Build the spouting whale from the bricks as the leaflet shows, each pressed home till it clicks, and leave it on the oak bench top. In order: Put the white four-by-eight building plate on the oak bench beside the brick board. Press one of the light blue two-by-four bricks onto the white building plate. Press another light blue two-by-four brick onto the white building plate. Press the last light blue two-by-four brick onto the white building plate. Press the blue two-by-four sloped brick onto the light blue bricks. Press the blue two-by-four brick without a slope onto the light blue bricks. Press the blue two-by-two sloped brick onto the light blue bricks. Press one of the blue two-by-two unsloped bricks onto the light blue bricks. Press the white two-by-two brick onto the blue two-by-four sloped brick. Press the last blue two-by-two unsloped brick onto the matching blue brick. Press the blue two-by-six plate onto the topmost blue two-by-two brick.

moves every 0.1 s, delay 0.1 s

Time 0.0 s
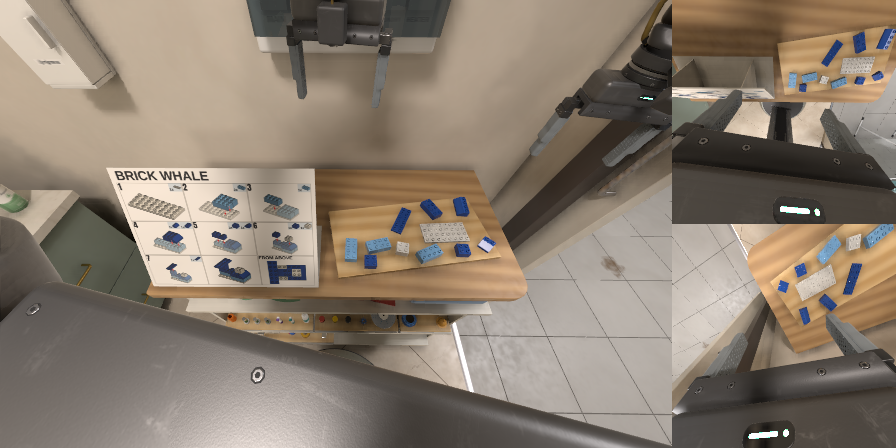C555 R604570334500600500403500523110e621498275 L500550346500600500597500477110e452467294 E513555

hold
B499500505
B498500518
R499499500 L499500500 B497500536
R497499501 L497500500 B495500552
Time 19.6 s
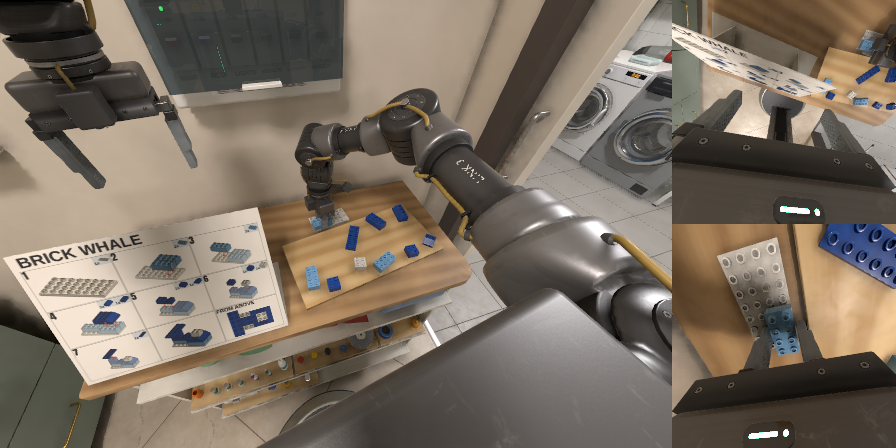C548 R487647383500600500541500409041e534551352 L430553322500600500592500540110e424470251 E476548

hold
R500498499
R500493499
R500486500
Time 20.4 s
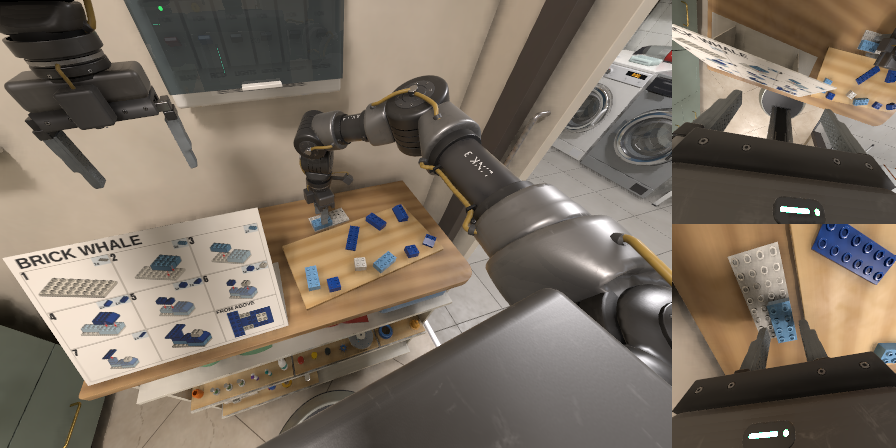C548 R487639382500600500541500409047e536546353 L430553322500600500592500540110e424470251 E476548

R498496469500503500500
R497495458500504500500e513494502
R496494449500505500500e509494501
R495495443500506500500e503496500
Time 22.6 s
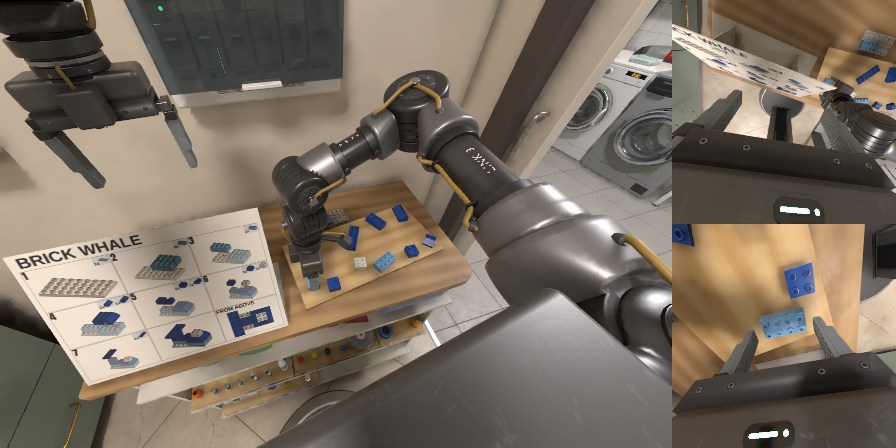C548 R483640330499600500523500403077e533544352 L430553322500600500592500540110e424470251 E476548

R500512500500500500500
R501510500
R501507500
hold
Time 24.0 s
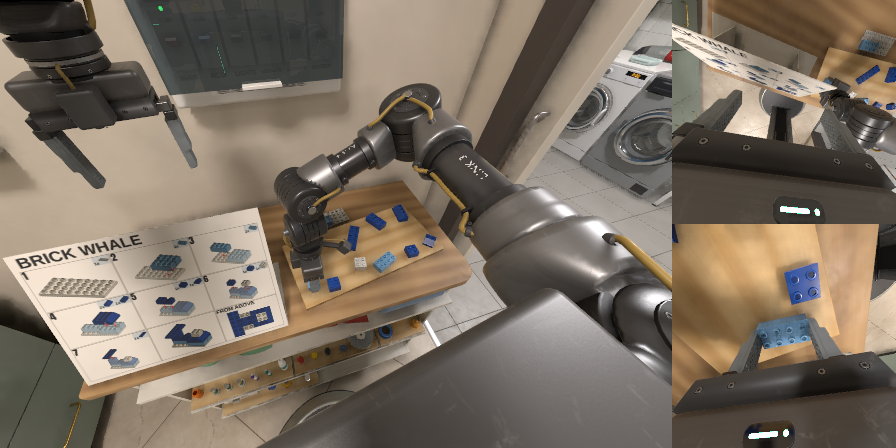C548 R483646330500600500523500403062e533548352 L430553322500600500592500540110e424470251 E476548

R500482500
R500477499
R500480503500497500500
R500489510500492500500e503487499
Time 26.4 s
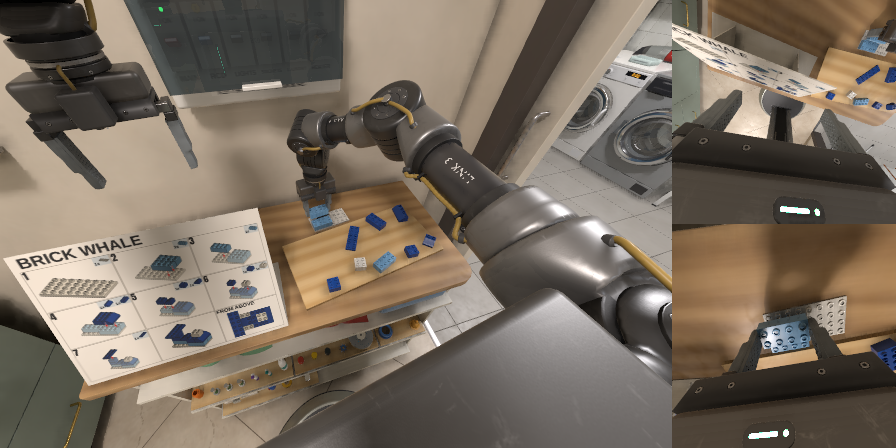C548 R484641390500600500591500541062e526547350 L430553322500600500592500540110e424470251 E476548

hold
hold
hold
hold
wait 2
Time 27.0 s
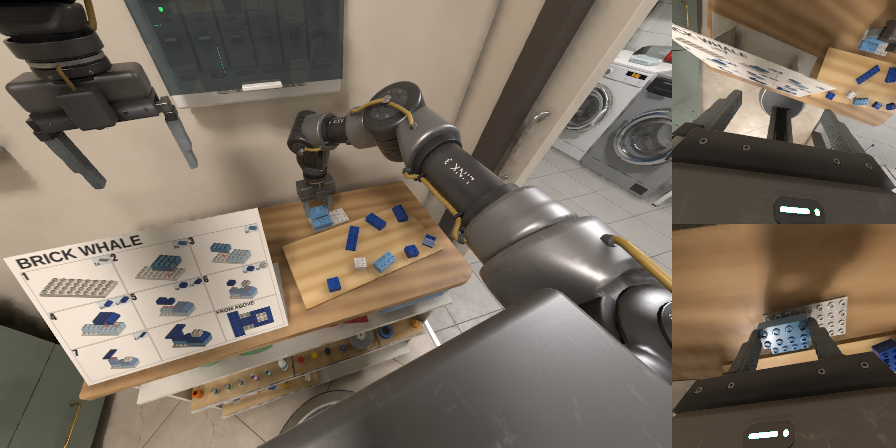C548 R484641390500600500591500541062e526548350 L430553322500600500592500540110e424470251 E476548

R500500501
R499502502
R499504502
R500505501
R500506500
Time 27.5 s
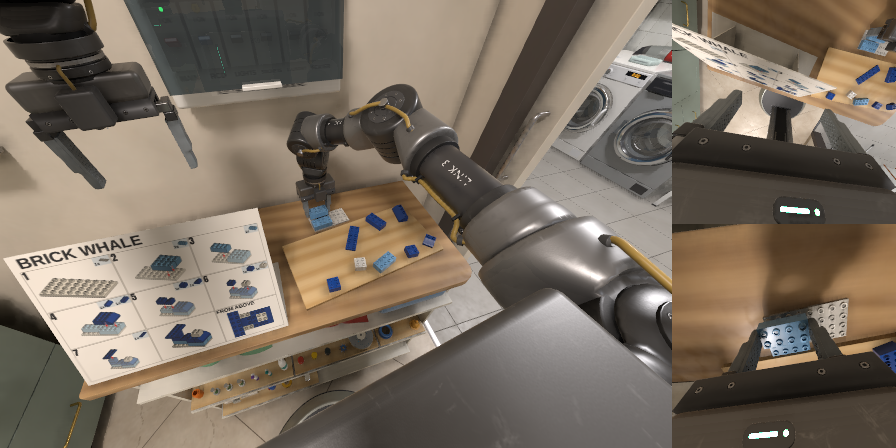C548 R484642391500600500591500541062e525548350 L430553322500600500592500540110e424470251 E476548

R500507500
R500507500
R501506499
R501504499
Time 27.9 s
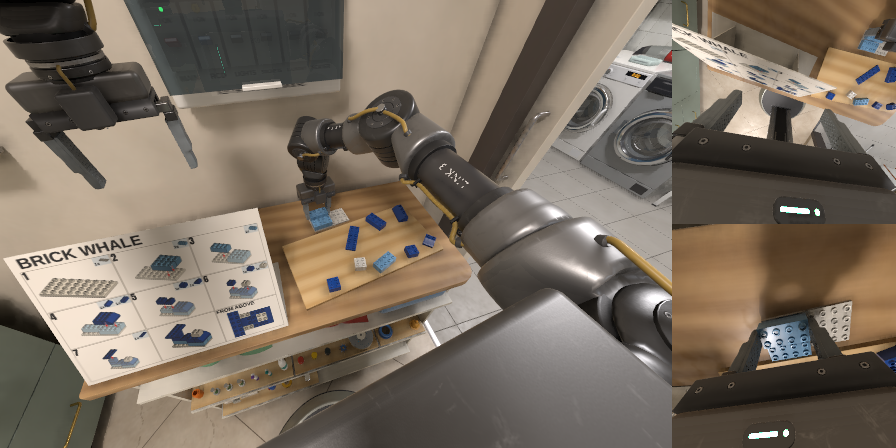C548 R484645391500600500591500541062e525551350 L430553322500600500592500540110e424470251 E476548

R501503499
hold
hold
R499501500
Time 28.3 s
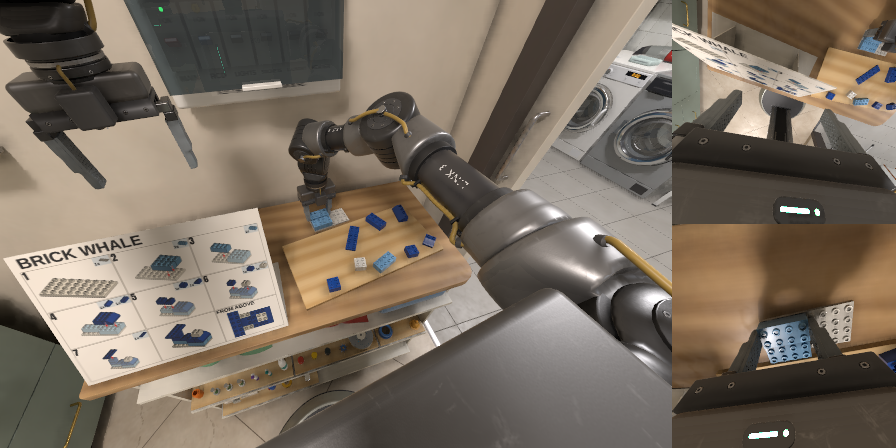C548 R484646390500600500591500541062e525551350 L430553322500600500592500540110e424470251 E476548

R499503500
R500507499
R500511499
R500512500
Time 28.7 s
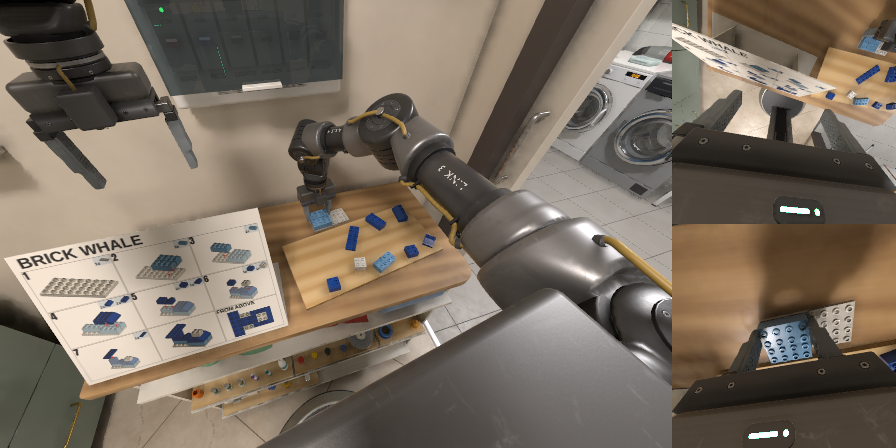C548 R484647391500600500591500541062e525552350 L430553322500600500592500540110e423470252 E476548

R500512500
hold
hold
R500505500500500500506
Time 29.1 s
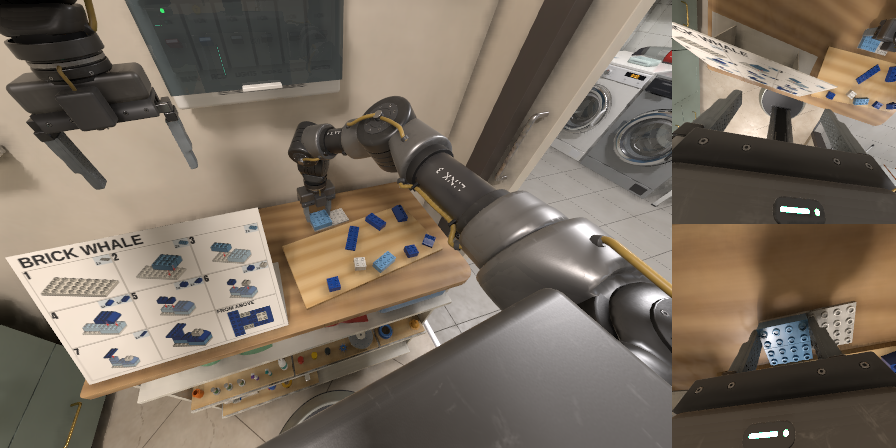C548 R484647391500600500591500541062e524553351 L430553322500600500592500540110e423470252 E476548

R500501500500500500514
R500500500500500500511
R501497500
R500491499
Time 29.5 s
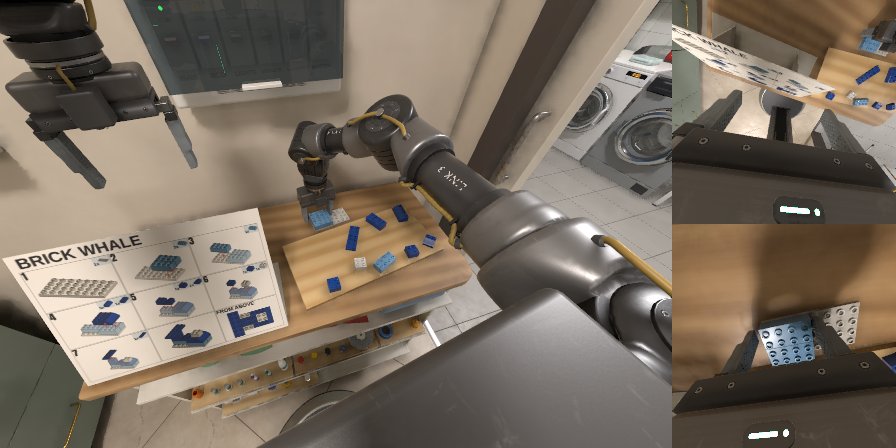C548 R484647390500600500591500541076e525552349 L430553322500600500592500540110e424470251 E476548

R500485499
R500479500
R501478500500501500472
R506484494499505500500
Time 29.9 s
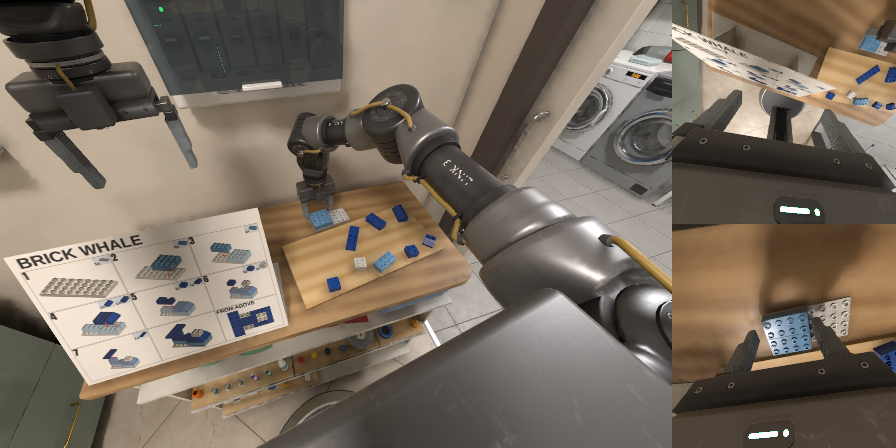C548 R484641390500600501591500541066e526549350 L430553322500600500592500540110e424470251 E476548

R514493487499510500500
R525496478500517500500
R533496470500524500500
R540495463500529500500
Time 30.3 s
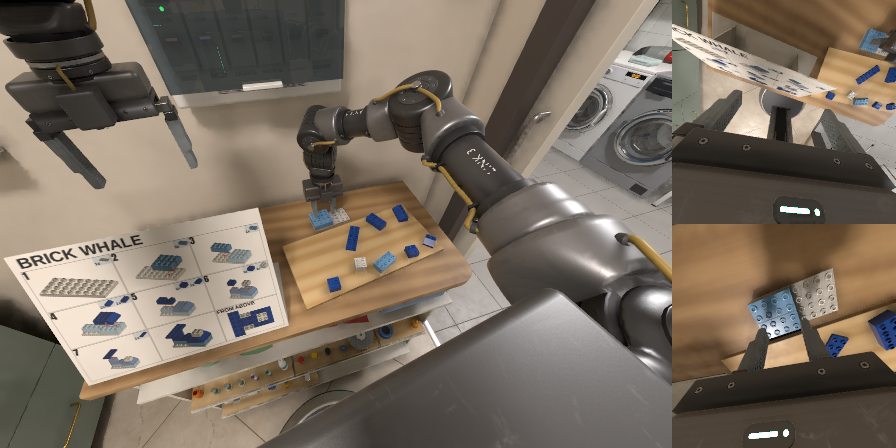C548 R491637384500600500597500524045e537544353 L430553322500600500592500540110e424470251 E476548

R544495459500532500500
R545495458500534500500e557495500
R545497457499534500500e550492496
R546499456498535500500
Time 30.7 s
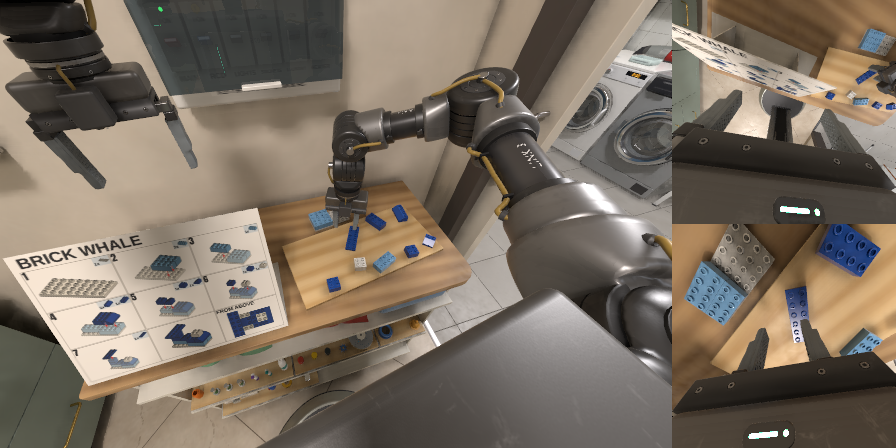C548 R509635367500600501598501478045e561543354 L430553322500600500592500540110e423470251 E476548

R546500456498534500500
R543500460499532500500
R538502465499528499500
R529502472499521499500
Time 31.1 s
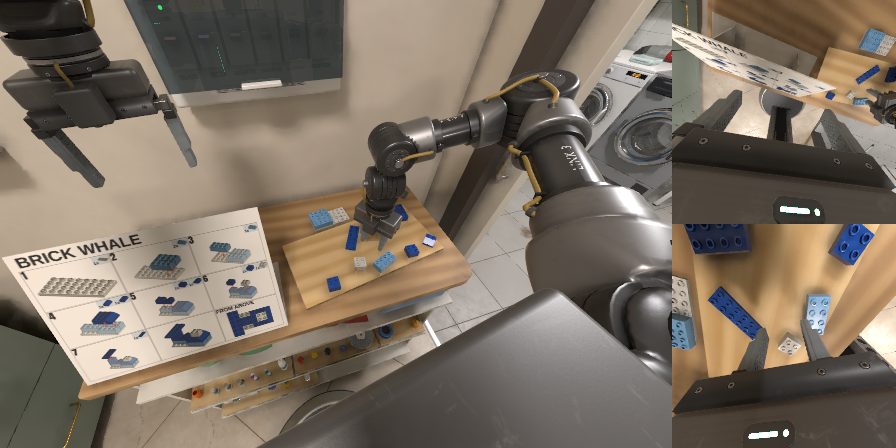C548 R527635350499600501577501436045e581543351 L430552322500600500592500540110e423470251 E476548

R520502481499515499500e518500495
R510506490e507502498
R504511496e500507500
R500511499e498508501
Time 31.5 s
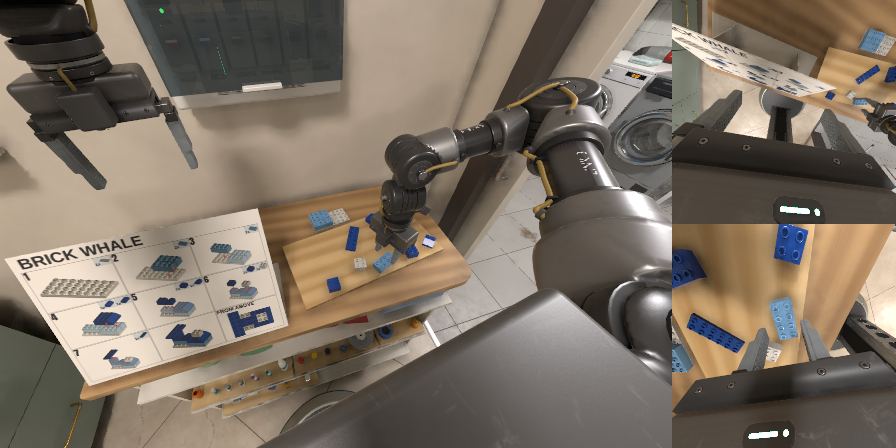C548 R534637343500600500564500424045e589544349 L430553322500600500592500540110e423469251 E476548

R499506501e498504501
hold
R500501499
hold
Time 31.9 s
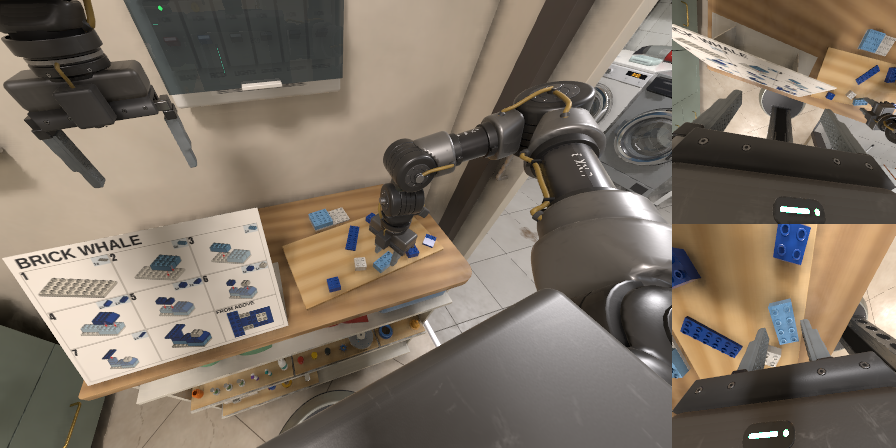C548 R534639343500600500565500424045e588546349 L430553322500600500592500540110e424470251 E476548

R500500500
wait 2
R501504500
R501509500
R501512500
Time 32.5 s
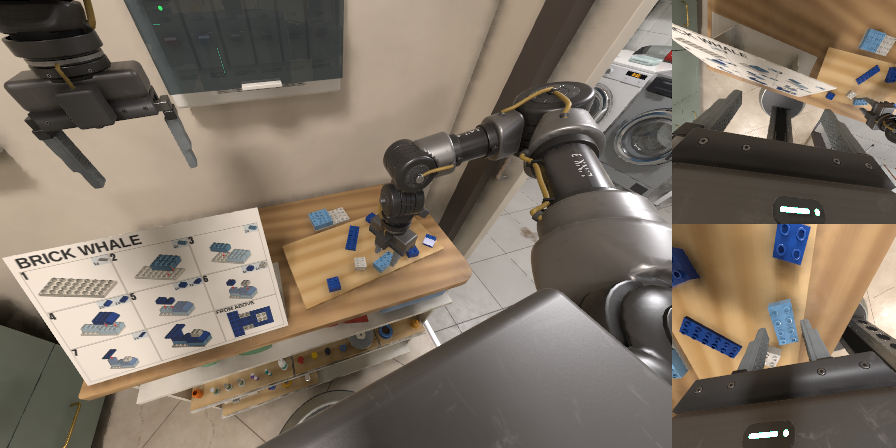C548 R534640343500600500565500424045e589547349 L430553322500600500592500540110e424470251 E476548

R500512500
R500510500
R500506500
hold
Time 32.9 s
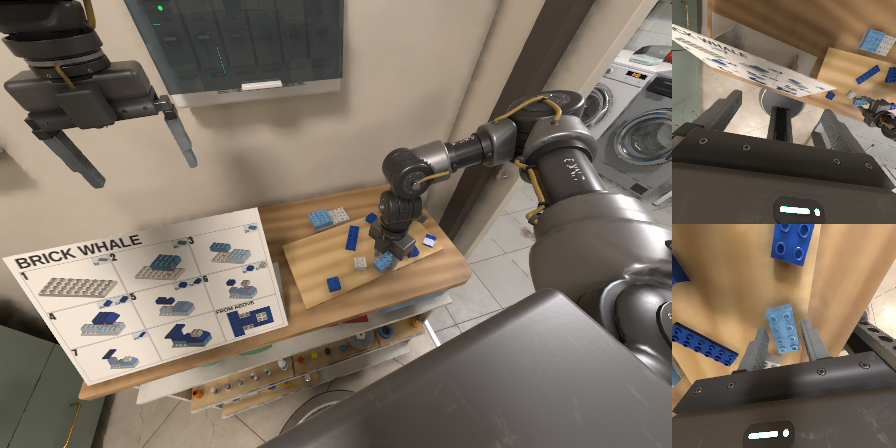C548 R534645343500600500565500424045e588550349 L430553322500600500592500540110e424470251 E476548

hold
R500500500
hold
R500500500500500500474
hold
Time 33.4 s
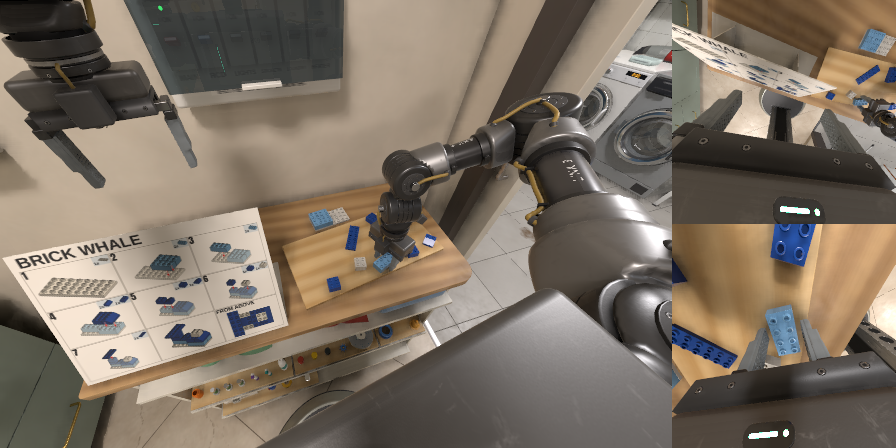C548 R534645343500600500565500424045e588550349 L430553322500600500592500540110e424470251 E476548

hold
hold
hold
R500494500
R500486500
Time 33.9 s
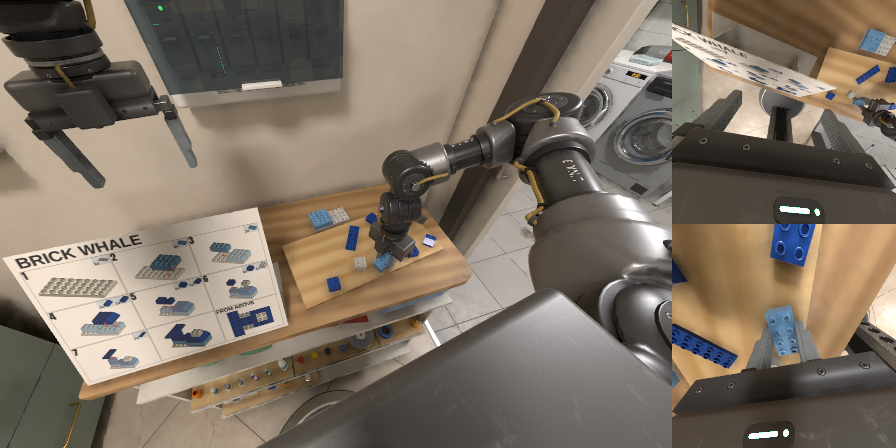C548 R534645343500600500565500424030e588550349 L430553322500600500592500540110e424470251 E476548

R500479499
R499477501
R494484507500501500500e498486501
R488493517500503500500e489491503
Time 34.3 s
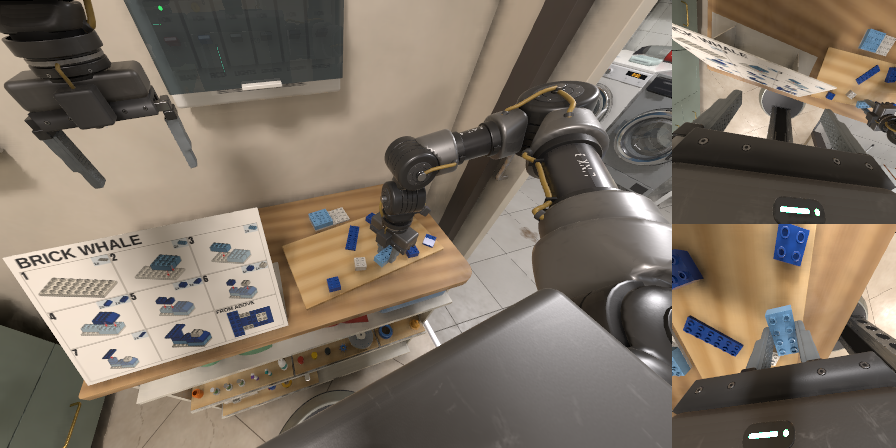C548 R534637344500600500565500424030e589546349 L430553322500600500592500540110e424470251 E476548

R480497529500505500500
R472497540500507500500
R466496549500508500500
R463498553500508500500
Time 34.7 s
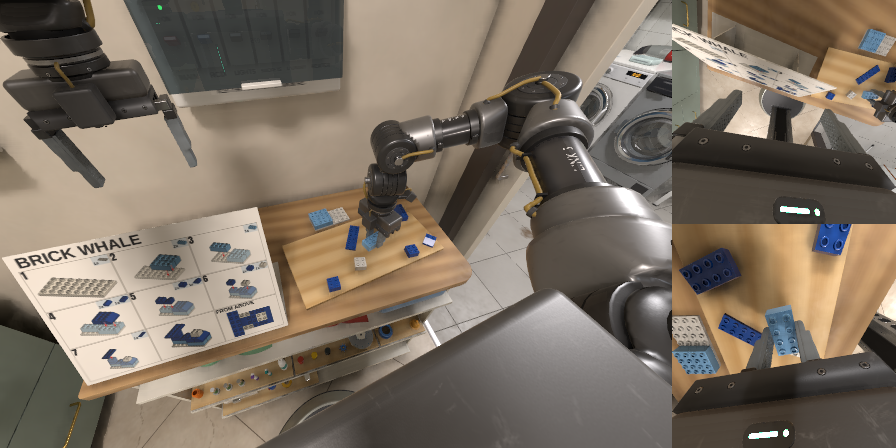C548 R525635357500600500558500419030e582543351 L430552322500600500592500540110e424470251 E476548

R461499555501509500500e452499508
R462501555501509500500e448500506
R465503551501508500500
R469504546501507500500
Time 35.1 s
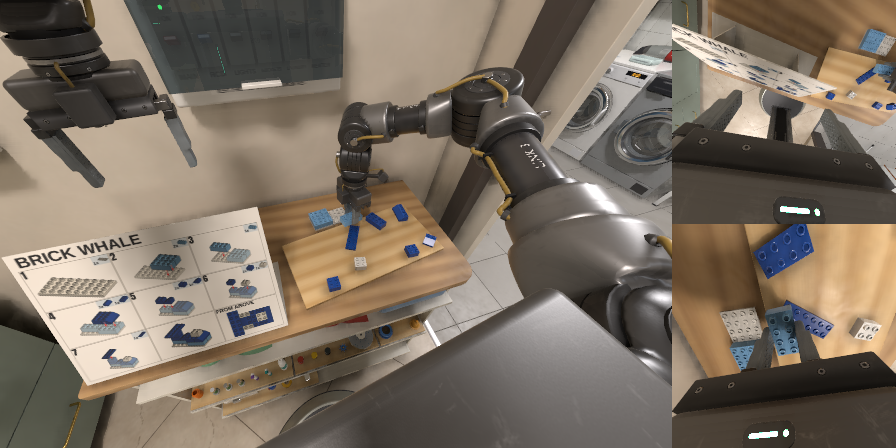C548 R509635380500600499548499412030e563543354 L430552322500600500592500540110e424470251 E476548

R476503535502506500500
R484503524502504500500
R492508513
R498513504
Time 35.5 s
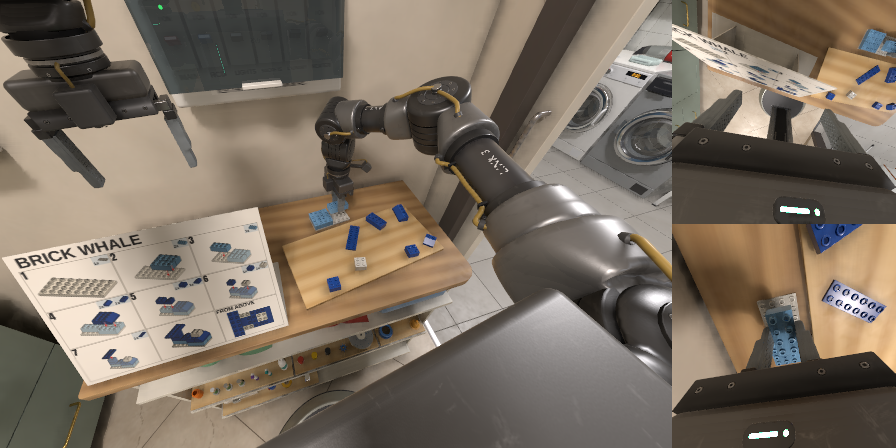C548 R500637393500600500541500409030e545546354 L430553322500600500592500540110e424470251 E476548

R501512500500500500500
R500506500
hold
R500500499
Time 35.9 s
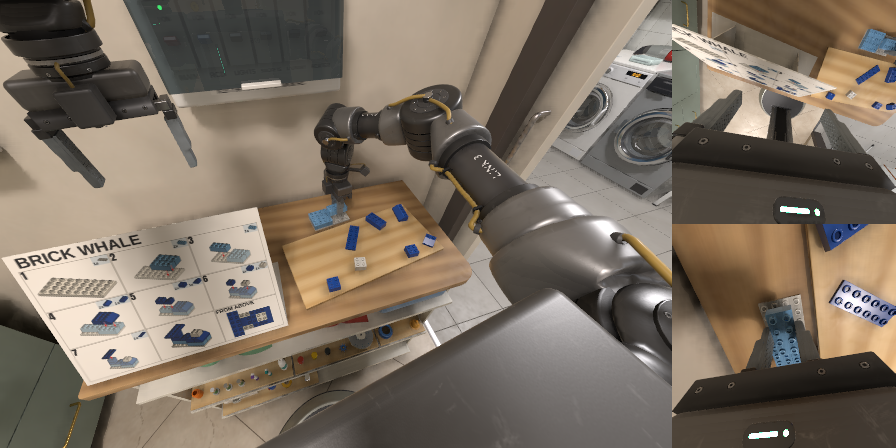C548 R500640393500600500541500409030e542550354 L430553322500600500592500540110e424470251 E476548

hold
hold
R500500500
hold
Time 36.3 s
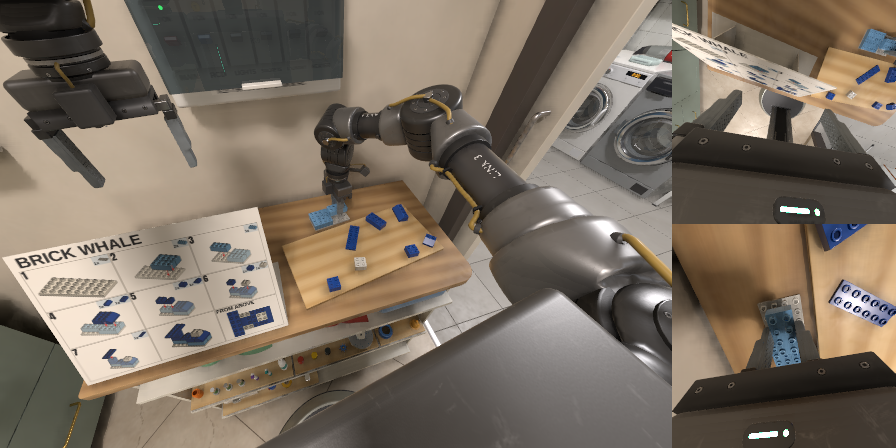C548 R500640393500600500541500409030e543550354 L430553322500600500592500540110e424470251 E476548

hold
R501501501
R503502502500501500500
R503503502
R501504501
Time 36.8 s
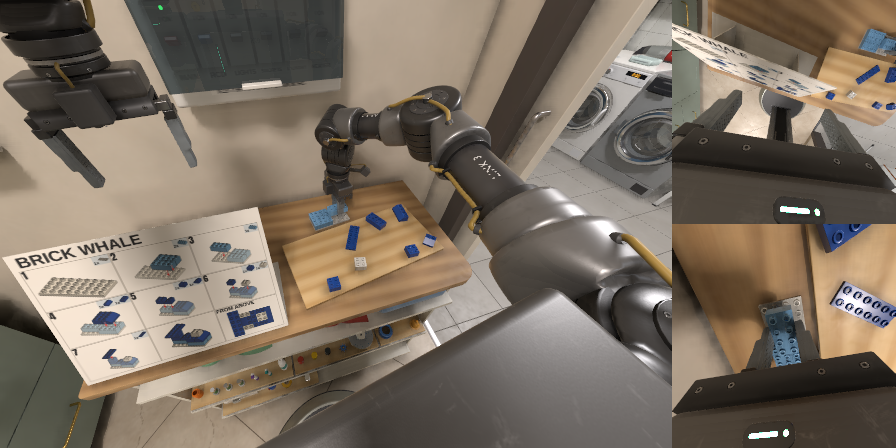C548 R501641394500600500540500409030e543550354 L430553322500600500592500540110e424470251 E476548

R500507500
R500508499
R500508500
R500506500
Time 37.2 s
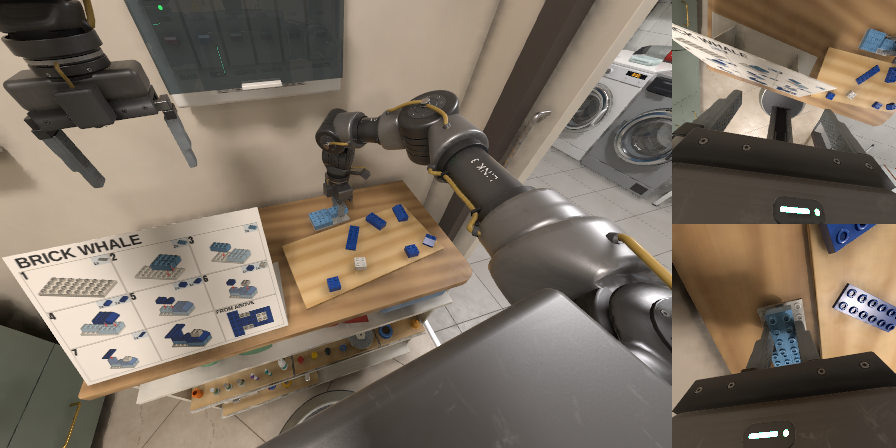C548 R501644394500600500540500409030e542552354 L430553322500600500592500540110e424470251 E476548

R500504500
R500502500
hold
hold
R500501499
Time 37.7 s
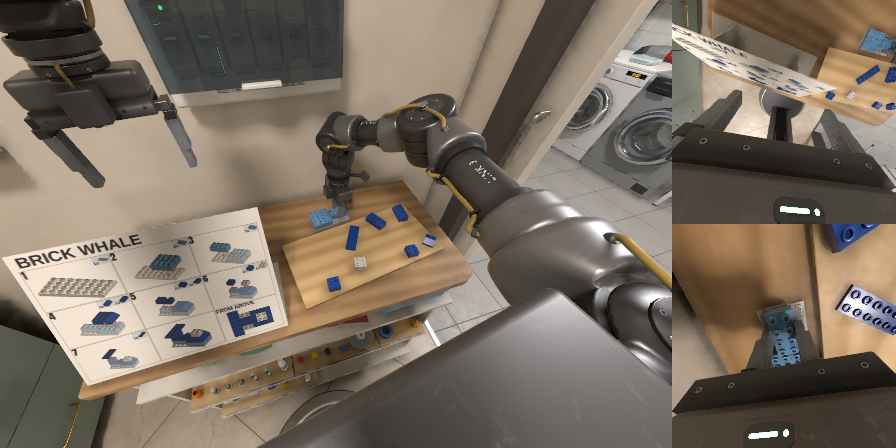C548 R501645394500600500540500409030e542553354 L430553322500600500592500540110e424470251 E476548

R500503500
R500507500
R500512500
R500514500
R500515500
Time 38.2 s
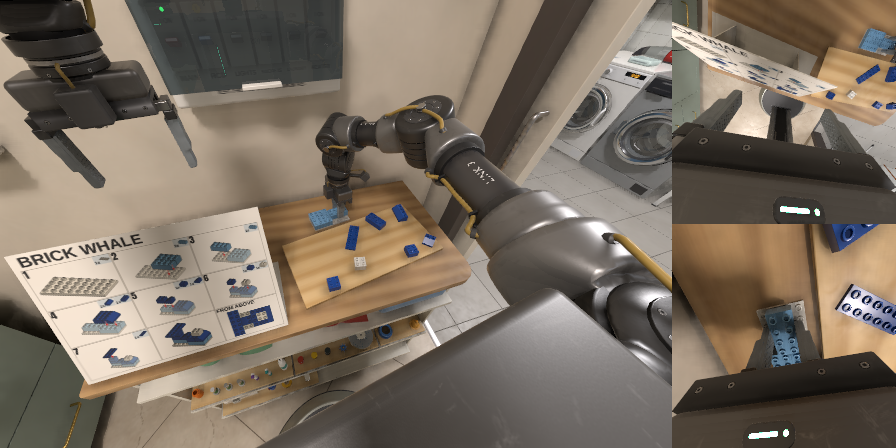C548 R501646395500600500540500408030e541554355 L430552322500600500592500540110e424470252 E476548

hold
R501514500
hold
hold
R500506500499500500506
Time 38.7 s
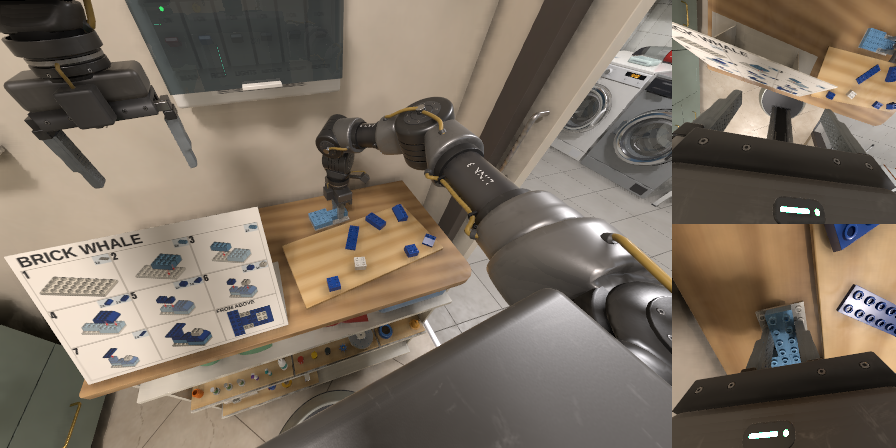C548 R501647395500600501540501408030e541555355 L430552322500600500592500540110e424470252 E476548

R500501500499500500515
R500500500499500500511
hold
hold
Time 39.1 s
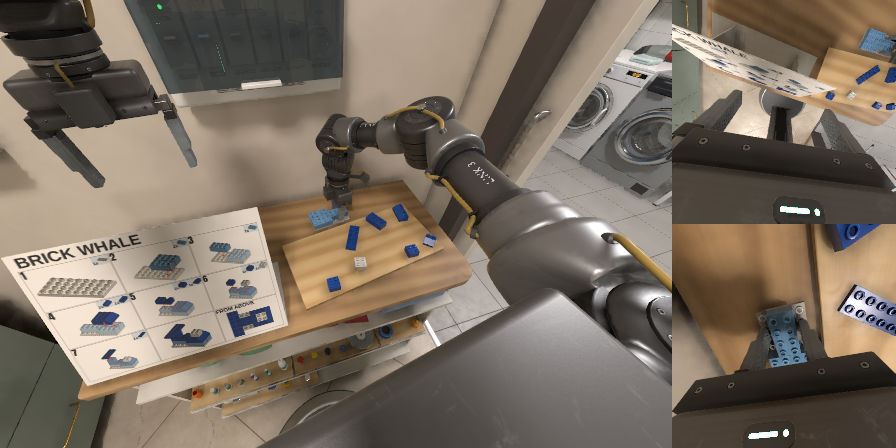C548 R501647394500600500540500408041e542554354 L430553322500600500592500540110e424470251 E476548

R500497499
R500493499
R500487500
R500480501
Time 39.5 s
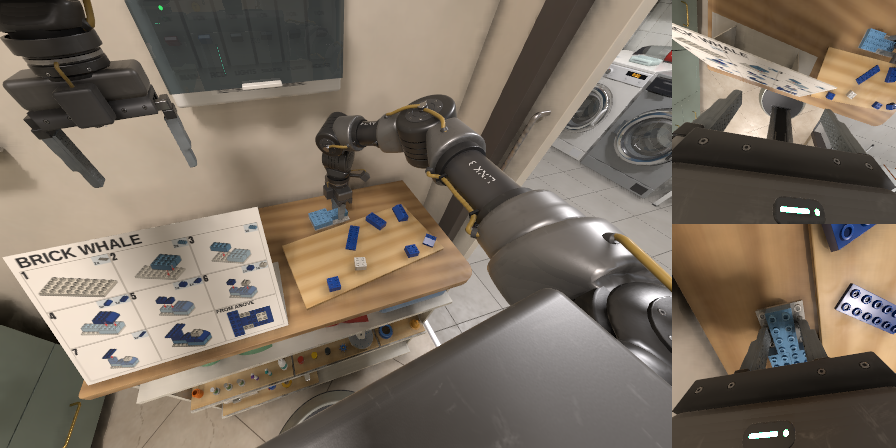C548 R501645394500600500540500408041e542553354 L430552322500600500592500540110e424470251 E476548

R501477500500500500536
R508483499
R518492499500502500500e520489502
R532496500500504500500
